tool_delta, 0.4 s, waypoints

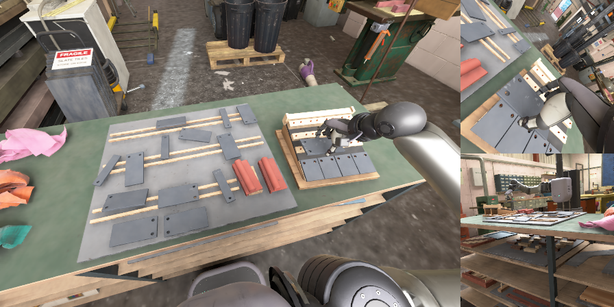R 273 399 339, -7 100 -1, -15 0 99, 36, tips 12 6 105, 12 70 105, 5 38 53, -8 36 47. Base. Head -14 53. Camera 1348, 0 80 61, 100 0 0

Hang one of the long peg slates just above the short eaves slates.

R439486500494503568485t502522498i502481497m500500500r500499501 B500500500
